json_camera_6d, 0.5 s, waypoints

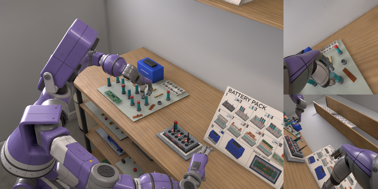R 256 282 1248, 54 24 80, 13 -97 20, 96, tips 15 -12 123, 21 106 124, 4 106 125, -13 107 122. L 26 1 1787, 3 82 58, -68 44 -58, 20, tips 15 -29 125, 24 -65 126, 6 -64 126, -10 -40 66. Base. Camera 1105, -3 -82 -57
{"right": {"position": [0.256, 0.282, 1.248], "rotation": [-0.829, 0.004, 0.560, 0.131, -0.971, 0.201], "gripper": 0.096, "thumb": [0.015, -0.012, 0.123], "index": [0.021, 0.106, 0.124], "middle": [0.004, 0.106, 0.125], "ring": [-0.013, 0.107, 0.122]}, "left": {"position": [0.026, 0.001, 1.787], "rotation": [0.729, 0.376, -0.572, -0.684, 0.440, -0.582], "gripper": 0.020, "thumb": [0.015, -0.029, 0.125], "index": [0.024, -0.065, 0.126], "middle": [0.006, -0.064, 0.126], "ring": [-0.010, -0.040, 0.066]}, "base": [0.000, 0.000, 0.000]}

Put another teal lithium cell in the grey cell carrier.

{"right": {"position": [0.255, 0.282, 1.248], "rotation": [-0.829, 0.004, 0.560, 0.130, -0.971, 0.200], "gripper": 0.096, "thumb": [0.015, -0.012, 0.123], "index": [0.021, 0.106, 0.124], "middle": [0.004, 0.106, 0.125], "ring": [-0.013, 0.107, 0.122]}, "left": {"position": [0.026, 0.007, 1.790], "rotation": [0.729, 0.375, -0.572, -0.683, 0.441, -0.582], "gripper": 0.000, "thumb": [0.015, -0.034, 0.124], "index": [0.024, -0.056, 0.126], "middle": [0.006, -0.058, 0.125], "ring": [-0.010, -0.040, 0.066]}, "base": [0.000, 0.000, 0.000]}
